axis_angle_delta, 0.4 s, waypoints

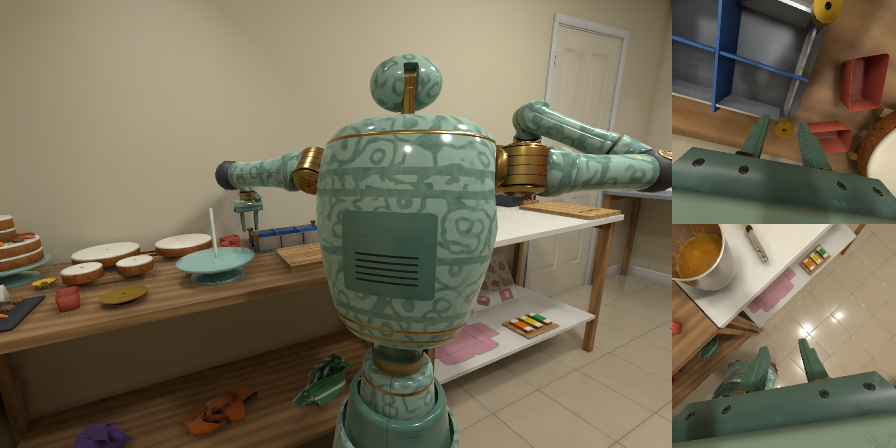R 409 -293 1110, 40 2 -91, 25 -96 9, 40. L 369 686 922, -1 0 -100, -76 65 1, 40. Base. Camera -697 -114 1222, 91 35 -22, 35 -93 -3

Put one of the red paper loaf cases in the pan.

right position: 0.0 0.0 0.0
left position: 0.0 0.0 1.0; rotation: 0.00 0.00 1.00 9.1
base: 0.0 0.0 0.0
